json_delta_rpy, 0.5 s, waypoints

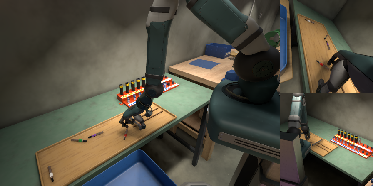R 446 109 57, -11 -2 -99, 97 23 -11, 33, tips 16 13 113, 16 78 110, 6 44 75. Base. Camera 147 557 554, 44 -75 -49, -87 -49 -3

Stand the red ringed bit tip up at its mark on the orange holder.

{"arm": {"position": {"x": 50.4, "y": -15.6, "z": -22.7}, "rotation": {"roll": 1.9, "pitch": -8.5, "yaw": -3.3}, "grip": 0.13, "thumb": {"thumb_x": 1.5, "thumb_y": 13.4, "thumb_z": -6.3}, "index": {"index_x": 1.7, "index_y": -11.1, "index_z": -1.8}, "middle": {"middle_x": 0.0, "middle_y": 0.0, "middle_z": 0.1}}, "base": {"forward": 0.1, "left": 0.0, "turn_left": 0.0}}
